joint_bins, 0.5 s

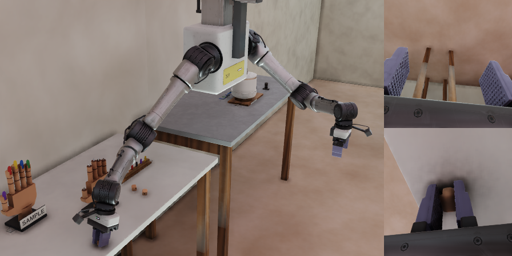R joints -26 38 64 57 33 -69 27, 21 -841 798, -2 -26 -96, -100 7 0, 19. L joints 48 9 -51 74 41 -101 45, 576 53 915, 0 0 -100, 0 -100 0, 94. Torso joints 426. Camera 925 -1751 1719, -48 79 -38, 86 52 0

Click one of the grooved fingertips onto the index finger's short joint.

111 103 133 185 126 107 141 1 128 128 128 128 128 128 128 255 128
